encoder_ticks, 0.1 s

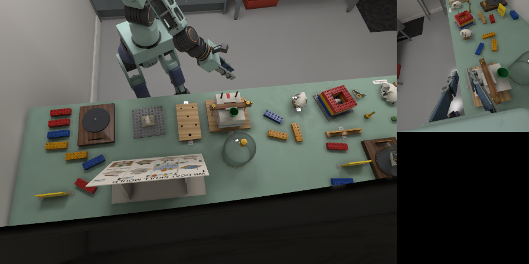R joints 46 12 56 127 51 34 81, 457 209 243, 27 62 -74, 92 -40 0, 28. Torso joints 358. Base. Camera 879 -228 1028, -30 21 -93, 51 86 3
2570,2181,2685,3488,2629,2434,2969,28,358,0,0,2048

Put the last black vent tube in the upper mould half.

done
